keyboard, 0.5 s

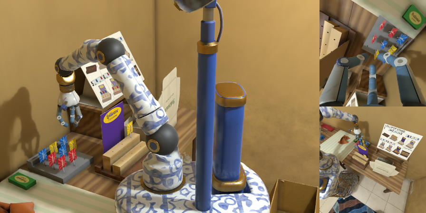R -376 807 1554, 1 100 2, -87 0 50, 26, tips 0 -21 147, 18 11 147, -18 10 146. Base. Camera 1038, 0 43 90, 100 0 0

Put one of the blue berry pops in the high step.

> a47 f70 w8 k2 e1 l2
